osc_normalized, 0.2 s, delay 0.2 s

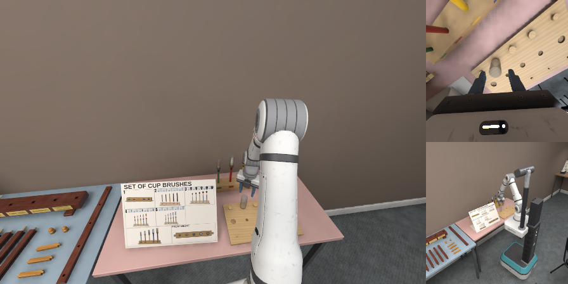R 510 -157 136, -1 1 -100, -62 -78 0, 50. Base. Camera 10 131 819, 81 -18 -56, -22 -98 0

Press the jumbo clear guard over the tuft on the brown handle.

[0.000, 0.000, 0.000, 0.000, 0.000, 0.000, 0.08, 0.000, 0.000, 0.000]
